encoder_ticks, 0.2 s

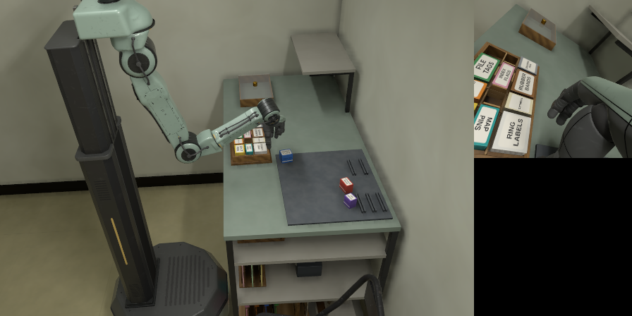R joints -9 10 105 31 -94 -51, 536 193 100, 0 0 -100, 36 93 0, 63, tips 20 15 149, 30 98 150, 9 97 150, -14 48 79. Torso joints 716. Base. Camera 359 -1313 1178, 1 79 -61, 100 -5 -5
1941,2167,3242,2404,982,1467,63,20,15,149,30,98,150,9,97,150,-14,48,79,716,0,0,2048

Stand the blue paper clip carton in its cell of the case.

1975,2250,3126,2462,910,1301,64,20,15,149,30,98,150,9,98,150,-14,49,79,716,0,0,2048
